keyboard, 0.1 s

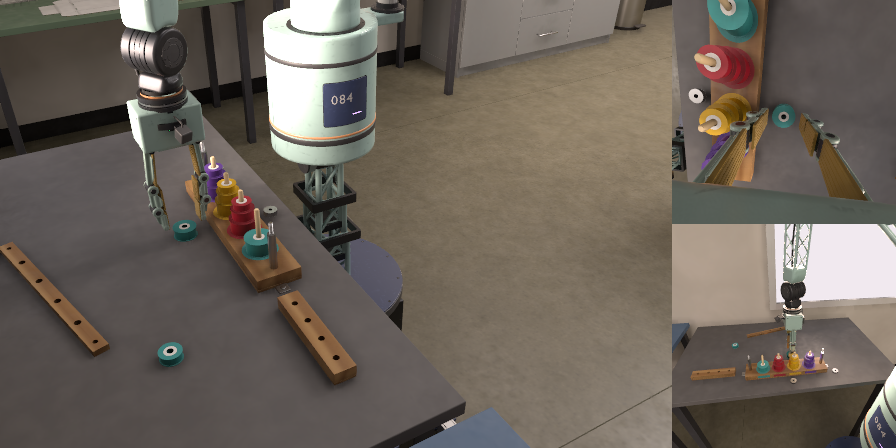R -322 716 1122, 0 100 0, -88 0 -48, 63. Base. Camera 1574, -1 56 83, 100 1 0

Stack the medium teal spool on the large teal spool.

> f8
